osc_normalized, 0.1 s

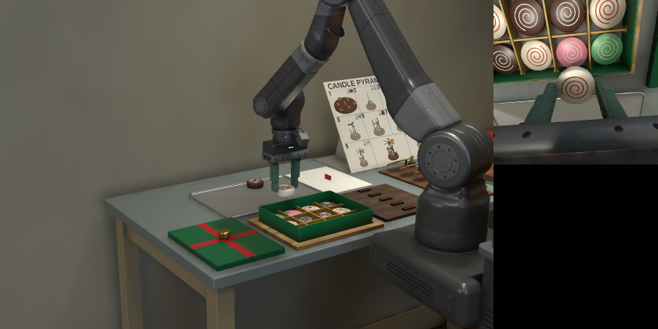R 544 130 90, 1 0 -100, -12 99 0, 50. Base. Camera -1036 982 685, 87 -41 -29, -43 -90 -1

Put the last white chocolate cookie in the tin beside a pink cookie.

[-0.145, -0.024, 0.001, 0.000, 0.000, 0.000, 0.14, 0.000, 0.000, 0.000]
